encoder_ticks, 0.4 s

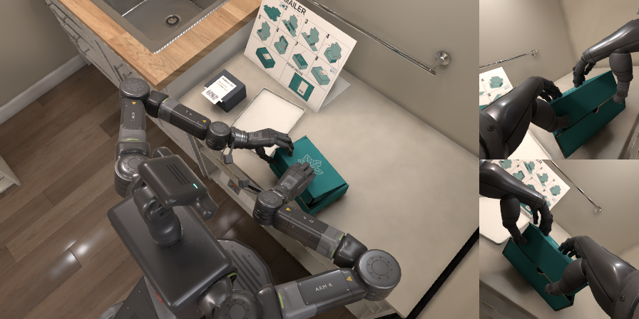R joints 91 27 -98 134 23 -92 96, 419 -7 899, 32 8 -94, 92 22 33, 80, tips 15 0 124, 21 95 125, 4 94 125, -13 94 122, -27 94 107. L joints 71 63 -87 131 3 -28 93, 447 83 897, 30 -55 -78, -79 32 -53, 44, tips 16 -19 124, 21 -77 125, 4 -80 125, -13 -81 121, -28 -73 109. Torso joints 228. Base. Camera 65 -318 1979, 22 40 -89, 78 -63 -9
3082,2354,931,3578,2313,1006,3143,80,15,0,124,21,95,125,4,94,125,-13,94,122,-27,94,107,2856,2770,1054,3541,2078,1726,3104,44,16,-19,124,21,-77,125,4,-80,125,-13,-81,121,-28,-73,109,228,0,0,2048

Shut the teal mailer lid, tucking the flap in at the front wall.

3077,2352,932,3575,2325,1009,3141,79,15,0,124,21,94,125,4,94,125,-12,95,122,-28,96,107,2790,2769,1083,3539,1973,1729,3140,27,14,-24,124,21,-71,125,4,-74,125,-13,-81,121,-28,-73,109,228,0,0,2048
